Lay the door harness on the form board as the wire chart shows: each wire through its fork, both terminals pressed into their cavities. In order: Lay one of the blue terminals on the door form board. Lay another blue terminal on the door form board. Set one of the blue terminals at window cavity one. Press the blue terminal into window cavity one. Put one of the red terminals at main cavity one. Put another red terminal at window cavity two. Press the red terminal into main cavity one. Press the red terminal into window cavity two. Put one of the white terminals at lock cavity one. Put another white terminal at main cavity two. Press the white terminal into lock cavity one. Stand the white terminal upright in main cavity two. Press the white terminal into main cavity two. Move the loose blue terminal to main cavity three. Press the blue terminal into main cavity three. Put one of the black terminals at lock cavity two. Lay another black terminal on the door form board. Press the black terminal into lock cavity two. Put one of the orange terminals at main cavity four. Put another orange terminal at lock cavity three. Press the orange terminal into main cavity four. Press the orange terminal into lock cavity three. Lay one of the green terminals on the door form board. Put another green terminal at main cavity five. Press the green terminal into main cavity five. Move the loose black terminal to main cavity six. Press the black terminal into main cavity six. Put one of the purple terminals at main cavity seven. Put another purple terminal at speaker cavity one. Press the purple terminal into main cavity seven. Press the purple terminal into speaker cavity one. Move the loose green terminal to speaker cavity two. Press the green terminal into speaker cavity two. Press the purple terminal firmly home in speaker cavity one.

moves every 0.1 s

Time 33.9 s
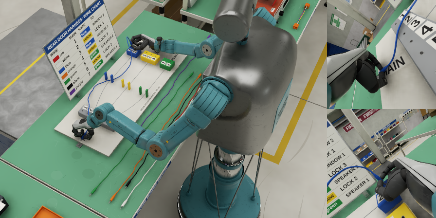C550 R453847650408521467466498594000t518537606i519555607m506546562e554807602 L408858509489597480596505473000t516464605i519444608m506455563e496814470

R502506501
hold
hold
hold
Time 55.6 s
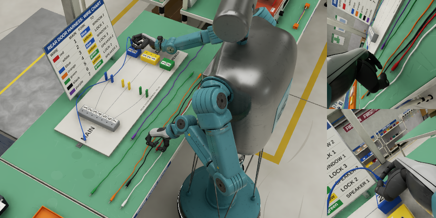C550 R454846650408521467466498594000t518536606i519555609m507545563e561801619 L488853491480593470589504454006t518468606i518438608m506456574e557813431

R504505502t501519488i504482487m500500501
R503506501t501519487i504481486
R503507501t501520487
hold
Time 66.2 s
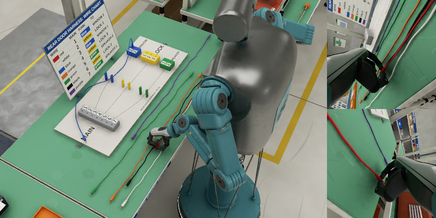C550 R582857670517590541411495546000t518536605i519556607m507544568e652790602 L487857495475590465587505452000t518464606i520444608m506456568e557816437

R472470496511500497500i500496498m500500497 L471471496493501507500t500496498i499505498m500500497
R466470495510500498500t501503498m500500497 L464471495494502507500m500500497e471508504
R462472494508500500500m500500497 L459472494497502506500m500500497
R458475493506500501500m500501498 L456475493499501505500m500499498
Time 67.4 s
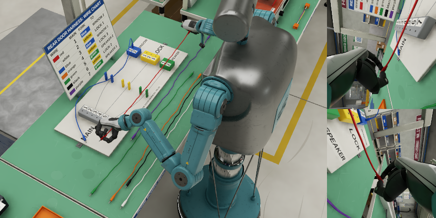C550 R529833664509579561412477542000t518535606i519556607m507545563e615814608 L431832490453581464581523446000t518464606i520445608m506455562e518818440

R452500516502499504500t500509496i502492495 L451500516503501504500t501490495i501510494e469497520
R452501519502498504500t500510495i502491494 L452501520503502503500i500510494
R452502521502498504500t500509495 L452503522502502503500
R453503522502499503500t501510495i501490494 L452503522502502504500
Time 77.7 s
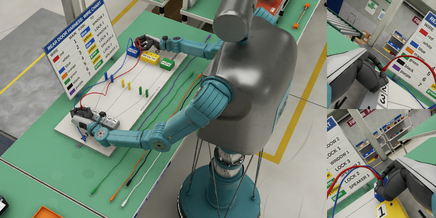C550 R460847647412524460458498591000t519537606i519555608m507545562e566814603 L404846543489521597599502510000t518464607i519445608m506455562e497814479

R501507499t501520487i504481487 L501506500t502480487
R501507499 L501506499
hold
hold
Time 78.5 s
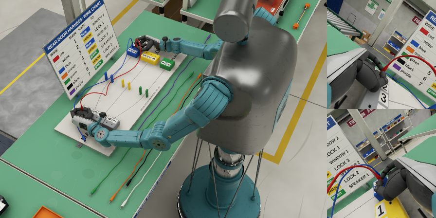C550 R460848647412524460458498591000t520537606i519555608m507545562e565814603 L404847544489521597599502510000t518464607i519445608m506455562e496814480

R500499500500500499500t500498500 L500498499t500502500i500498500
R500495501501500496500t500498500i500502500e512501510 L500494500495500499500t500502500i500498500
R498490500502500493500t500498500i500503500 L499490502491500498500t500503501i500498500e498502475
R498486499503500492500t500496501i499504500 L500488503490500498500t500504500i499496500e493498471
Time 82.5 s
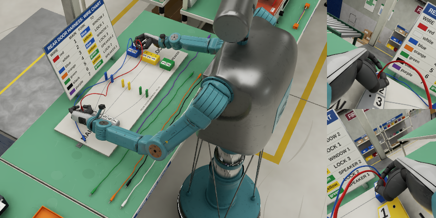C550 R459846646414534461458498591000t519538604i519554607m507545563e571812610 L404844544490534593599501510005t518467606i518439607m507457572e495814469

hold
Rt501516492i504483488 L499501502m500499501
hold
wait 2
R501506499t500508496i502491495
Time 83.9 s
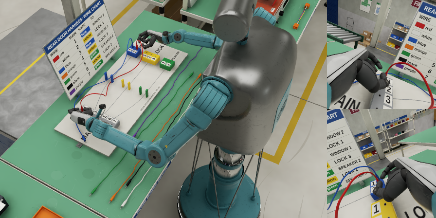C550 R466843647421548462454494589005t519532605i519559607m507544563e581813614 L406841536492548587600506505006t518468606i518438607m507456574e496813459

R538493493514496490500t499500501m500498507e536511491 L516493458483505504500e511498460
R540494490514497491500m500500506e539508491 L519494456483506504500e511494456
R541495488514497491500i500501500m499500505e540505491 L520496454483506504500
R542495486514496491500e541502491 L520496453484506504500
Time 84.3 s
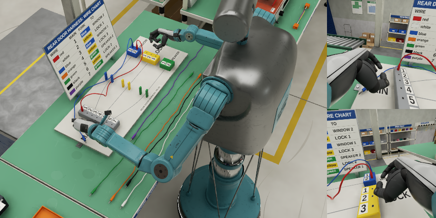C550 R484841644430565471449483584005t518532606i518562608m507543572e597817610 L414840517495568573599512496006t518468606i518438607m507456574e501811441

R543496486514496491500e541500491 L521497453484506503500
R542497485514496492500e541497491 L522497453483506503500
R541497485514496491500m500501501e540494492 L521498453483506504500
R541498485514496490500 L521499453483506504500
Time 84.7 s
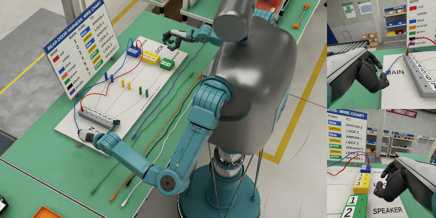C550 R502839638440578482442473577006t518532606i518562608m506543574e614816606 L423839497496584555598515485006t518468606i518438607m507456574e507803423

R540500484513496490500 L521500455484506503500
R537502482512496489500 L520502456484506503500
R535505481512496487500 L520505456484505503500
R533507480511496486500 L520507457484504504500
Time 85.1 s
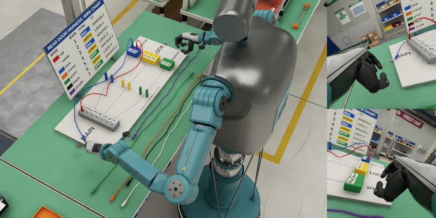C550 R519840632454589496434469568006t518532606i518562608m506544574e628812601 L432840477495594534595515474006t518468606i518438607m507456574e513790408

R531509479510497485500 L520509458484504504500
R529511478509497484500 L519510458484504504500
R529512477509497484500 L519511458483504503500
R529512477510496484500 L519511459483503503500
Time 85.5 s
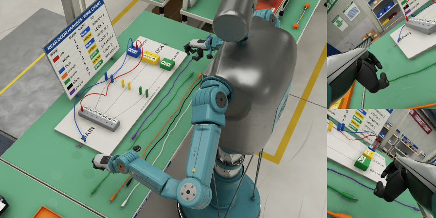C550 R533844624474596508425475561006t518532606i518562608m506544574e636810596 L440844459491599512593513465006t518468606i518438607m507456574e523783401

R529512478510496484500 L519511459484503504500
R529512478509497484500e512495488 L519511459484503504500
R529512478509497484500 L519511459484503504500
R529512478509497484500 L520511459484503504500e530498499
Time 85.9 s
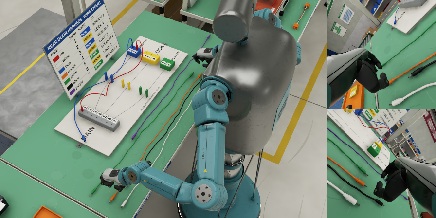C550 R546849615496598521417485554006t518532606i518562608m506544574e642808590 L448849441485598490590509458006t518468606i518438607m507456574e535780399

R529512477509497484500 L520512458484503504500e534504503
R528512478509497485500 L519511460484503503500e535509507
R518508486506498490500 L513508474490502502500e524509507
R507503495 L505503490496501501500
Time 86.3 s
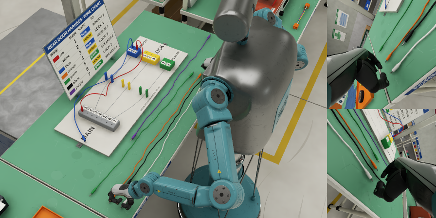C550 R557854607513594533413495549006t518532606i518562608m506544574e645806582 L455853425480594471588505453006t518468606i518438607m507456574e548782401

hold
R500500500500500499500
R500500500
hold
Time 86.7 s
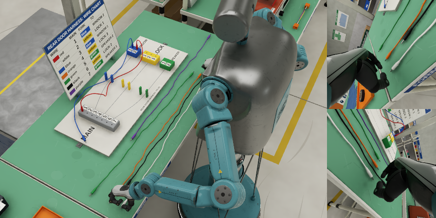C550 R558854607515593533413496549006t518532606i518562608m506544574e645806582 L456853424479593471588505453006t518468606i518438607m507456574e548782401

hold
hold
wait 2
R495507496500503500500 L502508506500502500500
R490514492500506500500 L505516511500504500500
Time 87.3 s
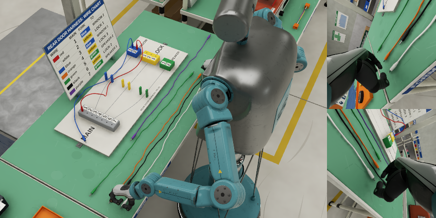C550 R557856606516593533415496552006t518532606i518562608m506544574e644807581 L456855426479593471587504451006t518468606i518438607m507456574e548783401

R488515491500506500500 L505518511500503500500
R491513493500505500500 L503515509500502500500
R495510496 L502511506500502500500
R498508498t499502500i500497500 L502508503t500498500i500502500
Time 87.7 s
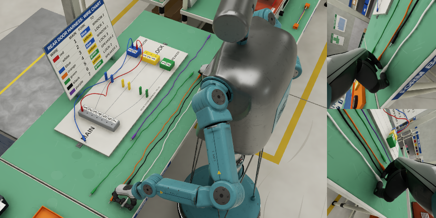C550 R553861603518593532418496557006t518532606i518562608m506544574e638812574 L457861429478593471585504448006t518468606i518438607m507456574e549787404

R500505500t499505500i500495500 L501506501t500495500i500504500
R500504500500501500500 L500504501
Ri500495500 Li500504501
Li501504501
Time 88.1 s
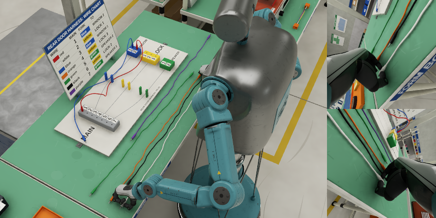C550 R553861604517593532418496557000t517536606i518558607m506544574e638813574 L457861430477593472585505448000t517464606i518442607m507456574e548788404

Rt501498500i500499500 Lt501502501i501504501
Rt501503498i501495498m500500498 Lt500501499i500501499
Rt502507496i502492496m500500497 Lt501496497i501504497m500500498
Rt502509496i502490496m500500497 Lt501491495i501507495m500500497
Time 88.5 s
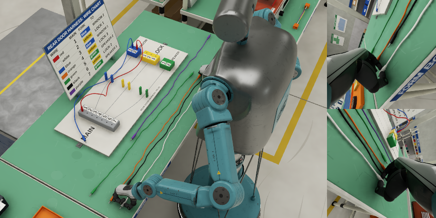C550 R553861604517593532418495558000t518536605i519557607m506544572e638813574 L457861430477593472585505448000t517464605i519443606m507456573e548788404

Rm500500497 Lm500500497
Rm500500497 Lt501491496i501509496m500500497
Rt501509495i501490495m500500497 Lm500500497
Rm500500497 Lm500500497
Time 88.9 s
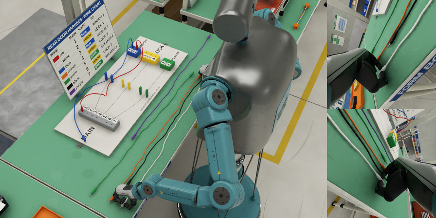C550 R553861604517593532418495557000t517536606i519557607m506544568e638813574 L457861430477593472585505448000t517464605i519443607m507456569e548788404

R500500500501499499500 L500499501498500500500m500500497
R498492503505498496500m500500497 L499490504494500503500
R495484509508497495500 L495481510492499506500i502508496m500500497
R491479517509495495500t501507496i501493496m500500497 L490474517491499507500t501494498i501505498m500500497
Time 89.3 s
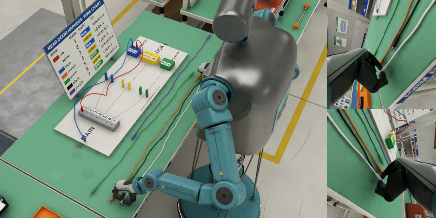C550 R552857606520590540416495554000t517536606i519557607m506544565e636814574 L456856432473589464585505448000t517464606i519444607m507456565e551791406

R487477524509494496500t501504498i501496498m500501498 L486471523492498507500t501496498i501504498m500500497
R484476530508494497500m500501498 L483470529493498506500m500499498
R482475534507495499500e483506530 L480472533495499505500
R480474537506496500500t500504498e481505532 L479475537497500505500
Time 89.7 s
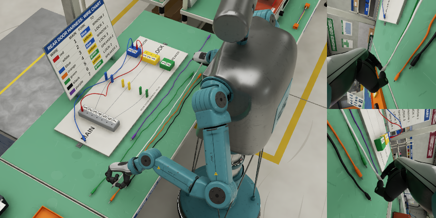C550 R545846620520584551412492547000t518536606i519557608m506545563e630817584 L448844445466583456586507449000t518464606i519444607m507455563e546800412

R479475539504498501500e479503531 L478478539499501504500
R479477541503499502500e478502530 L477481541500501504500
R478480542502499503500 L476484542501501504500t500495498
R477483542502499503500 L476487543502501503500t500496498
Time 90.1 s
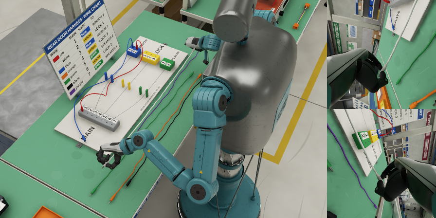C550 R535837637516582555411488545000t518536606i519557608m506545563e620818597 L438836462461581456585513448000t518464606i519444607m507455563e532809421

R475486542502499504500t500505498i500495498 L475489542502501503500
R473490541502499504500t500506497i501494497 L472492541502502503500
R470494539502499504500t500507497i501493497 L469496539502502504500t501494497i501505497
R466497537502499503500t501508496i502492496 L465498537503501504500t501493497i501507497
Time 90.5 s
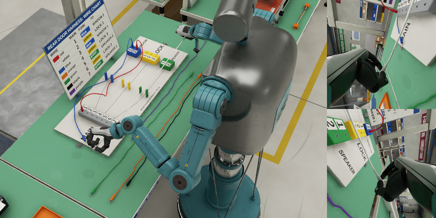C550 R523833654512581557412483543000t518536606i519556608m506545563e609817606 L425833479457580459583518447000t518464606i519444607m507455563e517815434

R463499535502499503500t501509495i502491495 L463500535503501503500t501492496i501508496
R461502534502498504500t501510495i502490494 L461502533502502503500t501491496
R460503532502498504500 L459503532502502503500t501490495i502509495
R459504532502499503500t501511495 L459504531502501503500
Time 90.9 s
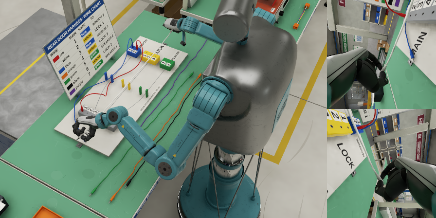C550 R506834668508580559412478542000t518536606i519556608m506545563e595816612 L408833493453579461582522447000t518464606i520444608m507455563e504816449

R466503526502499503500 L466503525502501503500
R482502513 L482502513
hold
Rt501510495i501491495 L501501499t501492496
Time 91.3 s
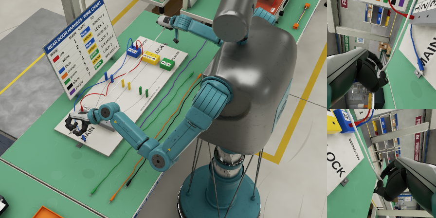C550 R499834673506580560412475541000t518536606i519556608m506545563e586814614 L401834498451579463581525446000t518464606i521444608m507455563e498815457

Rt500506497i500494497 Lt500495498i499505497
Rt500505497i500495497 Lt500497498i499504497
hold
hold
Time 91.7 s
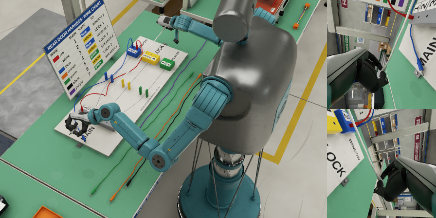C550 R499834673505580560412475541000t518536606i519556608m506545563e586814614 L401834498451579463581525446000t518464606i519444607m507455563e498815457

L500501498i500504498
hold
hold
hold
hold
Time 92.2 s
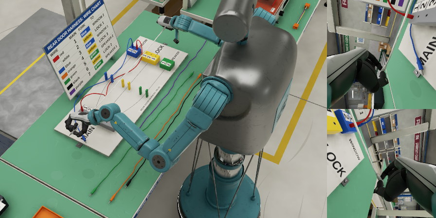C550 R499834673505580560412475541000t518536606i519556608m506545563e586814614 L401834498451579463581525446000t518465606i519444607m507455563e499815456

R500512500502501499500t500506497i501494497 L500512499496498503500t500495498
R500524500503502498500t500507497 L500524499492496505500t500494497i501505497
R499529501503502499500 L499528500492496505500t500493497i501506497
R498525502502501500500t500508496i501493496 L497524500494497504500t500494497i501505497
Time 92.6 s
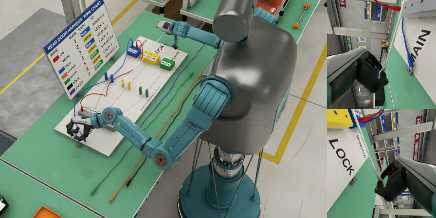C550 R499843673508577563413475542000t518536606i519556608m506545563e585816611 L401843497448572454582525448000t518464606i519444607m507455563e501817460

R497522503 L496521501t500493497i501506497
R495518502498500501500t501509495i502492495 L496518503501499500500t500492496i501507496
R494507496494500504500t501510494i502490494 L500507507506500498500t501490495i502509495
R493496489490500506500t501512494i502489494 L504496512510500495500t501489494i502510494
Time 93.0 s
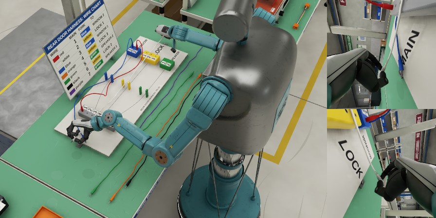C550 R497848673505581559414474543000t518536606i519556608m506545563e584816610 L400848500450574456582526450000t518464606i519444607m507455563e502817463

R492490486487500508500t501511494i502490494e501498503 L506490515514500494500t500493497i501506497m500500499
R491489486486500510500t500507497i501494497e501498504 L504488517516500493500t500494497i501505497
R491489488486500512500 L502489516517500493500
R491490489485501513500 L501489516518500494500
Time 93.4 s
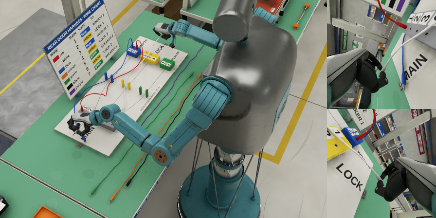C550 R493845666493591541418471549000t518536607i518556608m506545563e584816610 L402844507458587475585529456000t518464606i519444607m507455562e501817465

R491492491485501513500 L500491514519499494500
R491493491486501513500 L499493514519499494500
R492494492486501514500 L498494514519499495500
R492495491486502514500 L498494514519498495500
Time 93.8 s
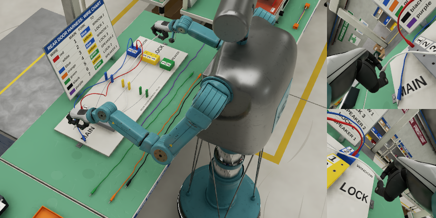C550 R488842662475594522425467557000t517536607i518556608m506545563e584816610 L402841514465594499588533466000t518464606i519444607m507455562e500817466

R491497491486502514500 L499496514519497495500
R490498491486502514500 L500498514519497495500
R491500490486503513500 L501500515519497495500
R491501489486503513500 L501500515519497495500
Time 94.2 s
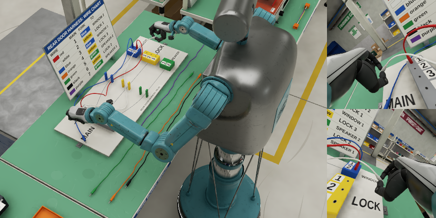C550 R484841657457590504434466567000t517536607i518556608m506545563e584818607 L402840521471593524592534480000t517464606i519444607m507455562e500817469

R491502487486503513500 L503502515518497494500e501500502
R491503487485504513500 L504503516518497494500e500500496
R491504486485504512500 L505504515518496494500e502501497
R491505486485504512500 L507505514518496493500e503502498
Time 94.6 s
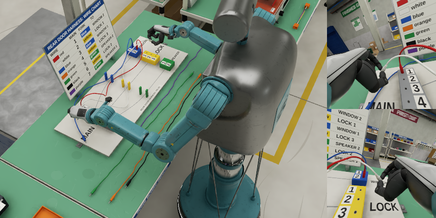C550 R479842650442580488444471577000t517536607i518556608m506545563e583820602 L404841529477586546595529493000t517464606i519444607m507455562e501817469

R492505487485503512500 L507505514518497492500e503501497
R493505488484503512500e503502496 L507505513518497492500e503502498
R493505488484502511500e505500502 L506505512518498492500e504502501
R493505489484502510500e504500503 L506505511517498492500e503502502
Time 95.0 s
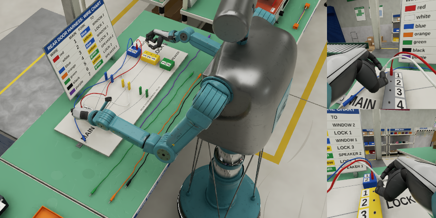C550 R476843645429565473451481585000t517536607i518556608m506545563e584821600 L407843535485573567598518503000t517464606i519444607m507455562e502818469

R494505490483501510500e502499502 L505505510517499491500e501501501
R494505490483500510500e501499502 L505506509517500490500e500500499
R494505491483500510500e500498504 L504506509517500490500e498499499
R494505492484500509500e500498505 L504505509516500491500e498499498
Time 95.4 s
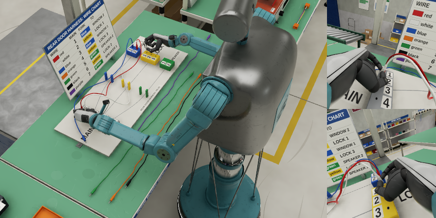C550 R473845640421546460453496588000t517536607i518556608m506545563e584820601 L409845540493556583600503506000t517464606i519444607m507455562e502818469

R496503495490500506500e500499503 L503503506510500495500
Re500499501 L501501502504500498500
hold
hold
hold
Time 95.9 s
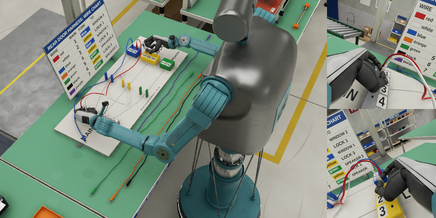C550 R472845639419540457453500588000t517536607i518556608m506545563e584820601 L410845541495550586600499506000t517464606i519444607m507455562e502818469

hold
hold
hold
L500499501
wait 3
R501501500 L500501499
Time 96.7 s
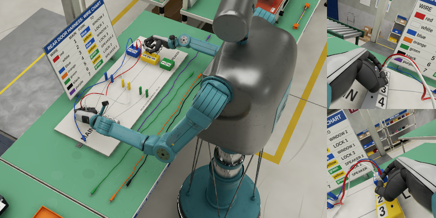C550 R472845639419541457453500588000t517536607i518556608m506545563e584820602 L410845541495551586600499506000t517464606i519444607m507455562e502818469

R503503501 L500503499
R502505501 L500505499
R501505501 L500505500501500500500
R500503500499500503500 L501504499506500501500
